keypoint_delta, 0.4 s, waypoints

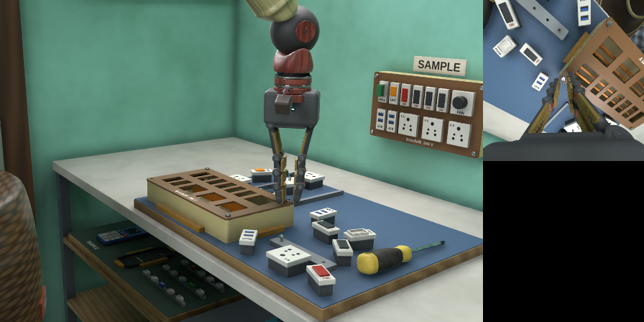R 91 296 951, 1 100 0, -98 1 22, 15. Camera 380, 1 25 97, 100 -2 0

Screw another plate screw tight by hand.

R494500498490499531509499467
